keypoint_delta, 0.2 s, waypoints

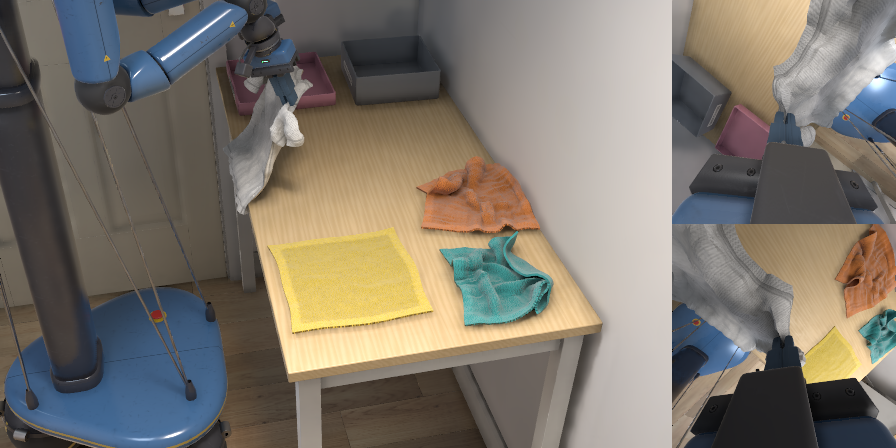R -99 863 1596, 32 95 7, 91 -28 -30, 4. L -138 863 1776, 32 95 7, -77 30 -56, 3. Base. Camera 1093, 0 60 80, 100 0 0

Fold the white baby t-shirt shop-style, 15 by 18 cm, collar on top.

R519515504491503500499502497 L518516503493501498500499503 B500500500
